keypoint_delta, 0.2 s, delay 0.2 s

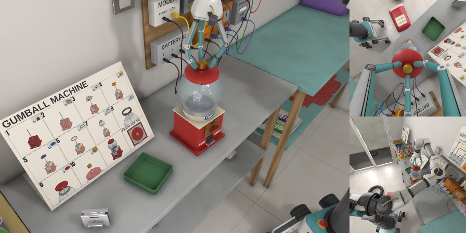R 86 483 770, 0 100 0, -91 0 42, 40, tips 0 -26 199, 23 13 199, -23 14 200. Base. Camera 802, 0 68 74, 100 0 0

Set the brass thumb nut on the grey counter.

R500500500454499460545500539t500499500i500499500m500500500
